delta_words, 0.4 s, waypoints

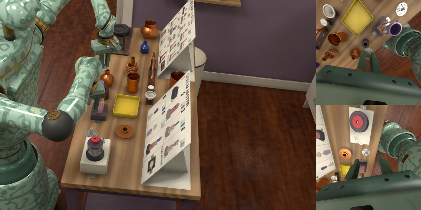R -147 1090 1172, -2 100 8, -95 0 -32, 52. L -112 1093 1467, 0 100 1, -88 0 -47, 13. Base. Camera 2066, 7 66 75, 99 -11 0

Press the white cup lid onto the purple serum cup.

R right 0 tipaway 0 L left 9 up 19 near 88 tipnear 1 cw 11 tipleft 1 close 12 B500500500
